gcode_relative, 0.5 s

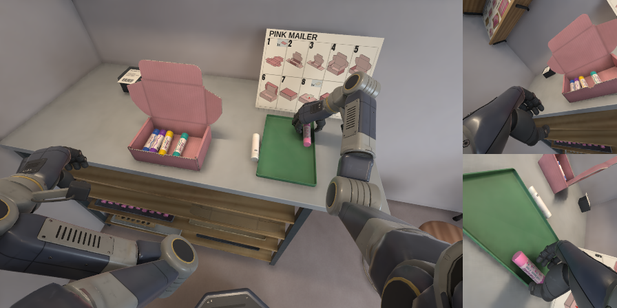R 639 -344 889, 27 -27 -93, 30 94 -18, 42, tips 15 19 125, 21 76 126, 4 75 125, -13 76 122, -28 77 109. L 412 308 1022, 37 6 -93, -91 -16 -38, 29, tips 15 -25 124, 21 -69 125, 4 -68 125, -12 -69 122, -27 -71 109. Base. Head -6 50. Camera 111 -8 1416, 64 -6 -77, -10 -100 0

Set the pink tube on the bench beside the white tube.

T1 G91 G1 X-0.1 Y0.0 Z-16.3
T2 G91 G1 X-0.3 Y0.4 Z0.0 A0.0 B0.0 C0.0 S28.7
